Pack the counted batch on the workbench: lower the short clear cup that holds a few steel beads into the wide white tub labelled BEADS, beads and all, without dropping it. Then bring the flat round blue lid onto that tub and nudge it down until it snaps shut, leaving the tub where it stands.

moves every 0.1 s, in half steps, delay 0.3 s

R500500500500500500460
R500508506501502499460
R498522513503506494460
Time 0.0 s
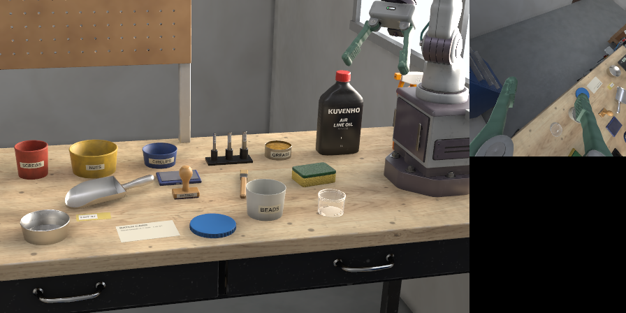C521 R566587592462574445419502559100

R495544524505512487460
R493568537508518482460
R493582545512522478464
R494584547513524476500
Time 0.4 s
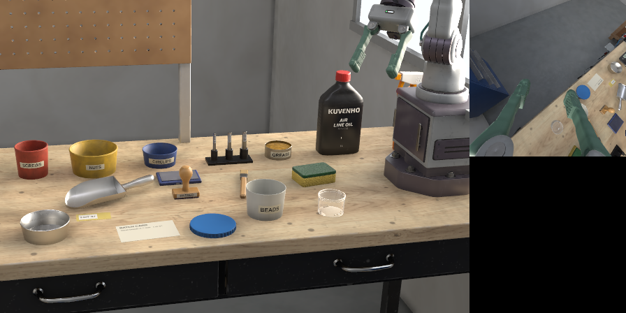C521 R565590594462576447421504562051

R491582546512526478500
R493580545512526478500
R493580545513526479500
R493580545513526479500
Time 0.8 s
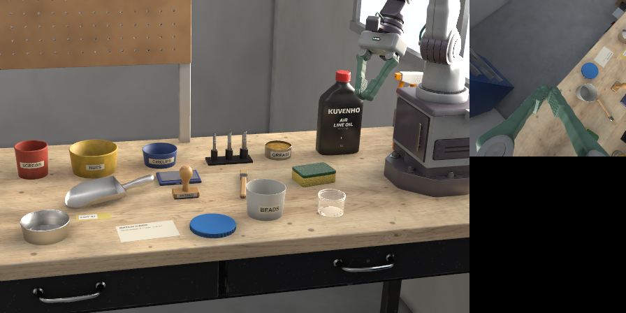C521 R564610604468586461436511576001

R493578545513526479500
R494576544512528481500
R494576544513528482500
R494576544513528482500
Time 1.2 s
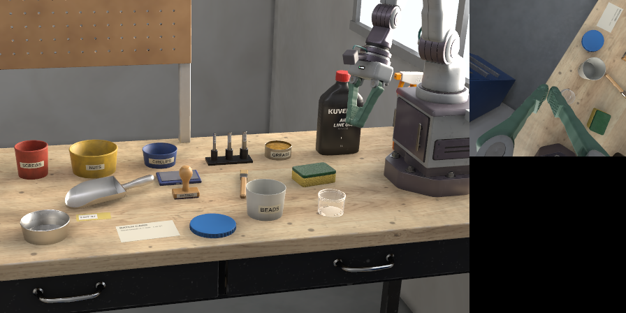C521 R562627613477594475454512588001

R493576542510528482500
R493576542510528482500
R494574544512528483500
R496574542512528486500
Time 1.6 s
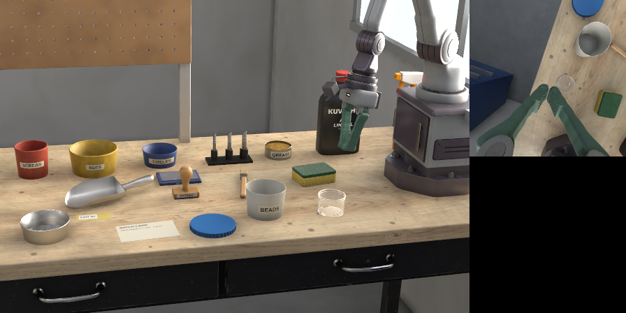C521 R561642621485598486472509596001

R496568537510526488500
R495558532507522490500
R495540524504516493500
R498526516504510496500
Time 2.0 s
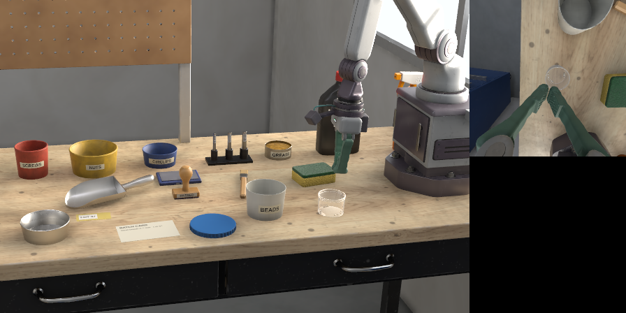C521 R559660631496600497496503600001

R498514507501506499500
hold
hold
hold
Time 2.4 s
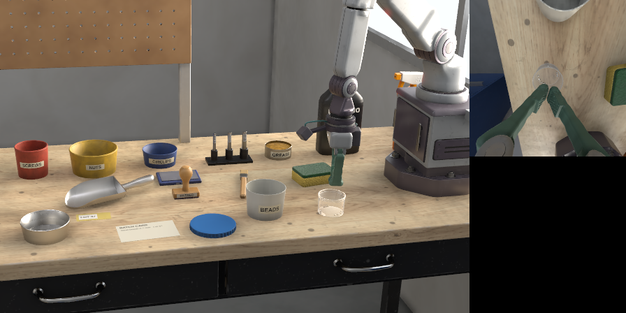C521 R559666635500600500505500600001

hold
R497512500
R493526498
R493538498
R494540500
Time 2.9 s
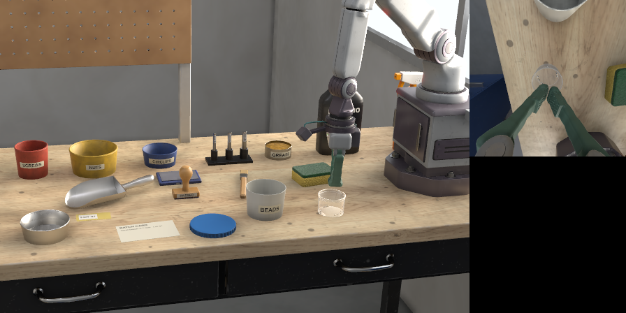C521 R559666635500600500505500600001

R497534500
R500524500500500500519
hold
R500502500
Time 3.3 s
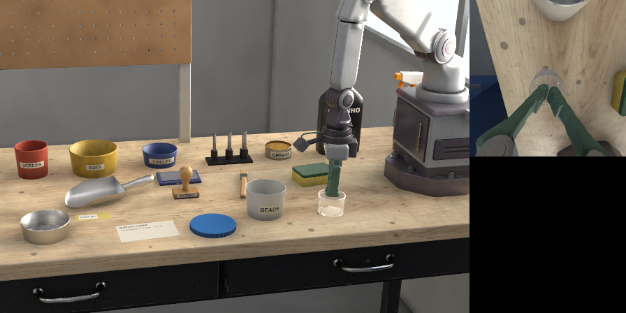C521 R557674635500600500505500600001

R500500500
hold
hold
R500490500
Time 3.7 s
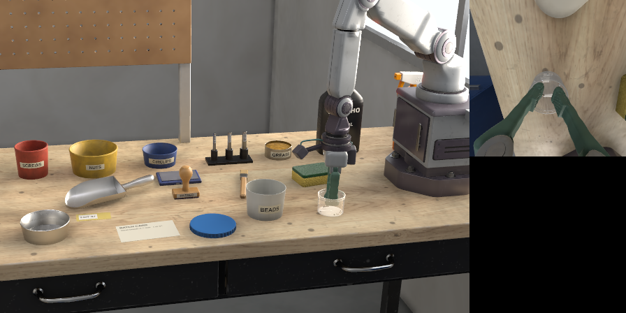C521 R557677635500600500505500600017

R500478500
R496456498
R490440498500502500500
R470428498
